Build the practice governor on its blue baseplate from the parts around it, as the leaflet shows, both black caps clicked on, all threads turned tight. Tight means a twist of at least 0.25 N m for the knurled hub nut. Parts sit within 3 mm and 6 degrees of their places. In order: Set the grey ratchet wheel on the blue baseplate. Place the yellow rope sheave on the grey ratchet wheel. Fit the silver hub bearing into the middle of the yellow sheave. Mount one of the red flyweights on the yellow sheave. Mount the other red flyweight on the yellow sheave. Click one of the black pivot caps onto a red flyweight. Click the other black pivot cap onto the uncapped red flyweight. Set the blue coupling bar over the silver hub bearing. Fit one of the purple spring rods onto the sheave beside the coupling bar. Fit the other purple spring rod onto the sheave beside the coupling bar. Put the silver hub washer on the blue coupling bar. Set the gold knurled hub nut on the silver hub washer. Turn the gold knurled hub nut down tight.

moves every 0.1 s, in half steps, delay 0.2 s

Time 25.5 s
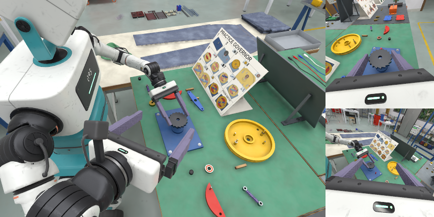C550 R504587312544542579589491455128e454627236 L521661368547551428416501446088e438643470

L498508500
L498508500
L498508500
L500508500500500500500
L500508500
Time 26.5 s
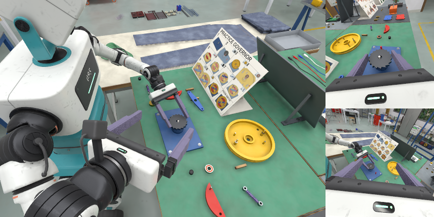C550 R503587313544542579589491455128e454627236 L521664368548549427416502446088e436644470

hold
hold
hold
hold
L498494500500500502500
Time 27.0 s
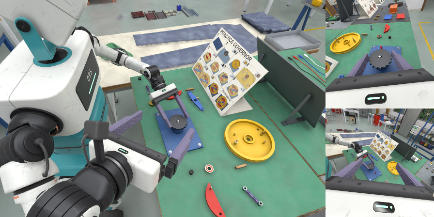C550 R504587313544542579589492455128e454627236 L521664368548550428416502445088e437644470

L500492498500500500500
L500490498
L500490500
hold
hold
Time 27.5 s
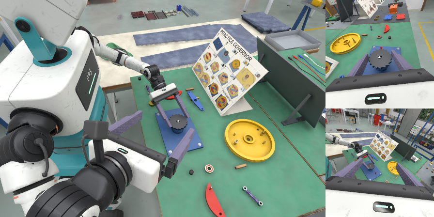C550 R504587312544542579589491455128e454627236 L521663368548550428416502445088e438644469

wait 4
L502500502500500502500
L502504502
L500506500
L500508500
L500508500
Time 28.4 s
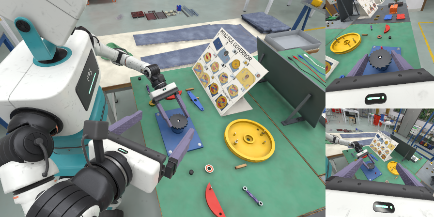C550 R504587313544542579589491455128e454627236 L522663368547551428416501445088e438644469

L498510500
L500510500
L500508500
L500506500
L500508500
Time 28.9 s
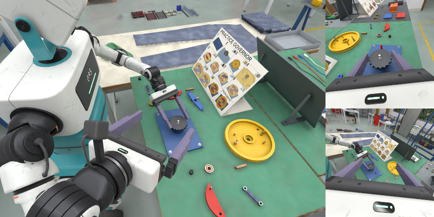C550 R504587313544542579589491455128e454627236 L522666368547551428416501445088e437645469

L500508500
L500508500
L500508502
L500508502
L498508500
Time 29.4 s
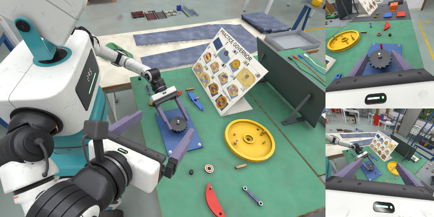C550 R504587312544542579589491455128e454627236 L522669368547551428416501445088e436645469

L500508500
L500508500
L500508500
L498508500
L500508500
